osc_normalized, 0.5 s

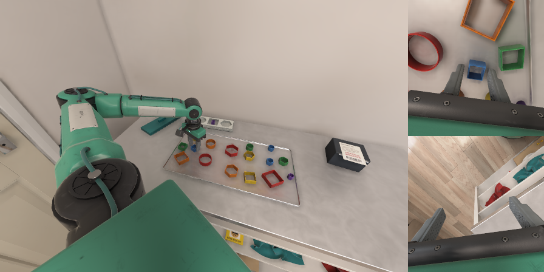R 430 -444 265, 0 0 -100, 0 100 0, 110. L 428 486 31, -1 0 -100, -7 100 0, 40. Base. Head 48 41. Camera 110 63 552, 51 56 -65, 74 -67 0

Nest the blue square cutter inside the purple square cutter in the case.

[0.000, 0.000, 0.000, 0.000, 0.000, 0.000, -1.00, 0.003, 0.003, -0.010, 0.000, 0.000, 0.000, 0.57, 0.000, 0.000, 0.000, 0.000, 0.000]
